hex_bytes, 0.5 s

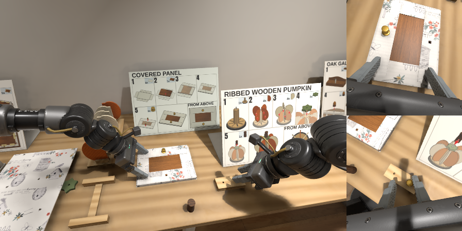R 222 489 302, -39 86 33, 64 0 77, 36. L -112 534 381, 58 81 7, 12 0 -99, 100. Base. Camera 560, 0 62 79, 100 0 0

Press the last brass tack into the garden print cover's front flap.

6E684D801800800800AD4800800800800800800174800800800
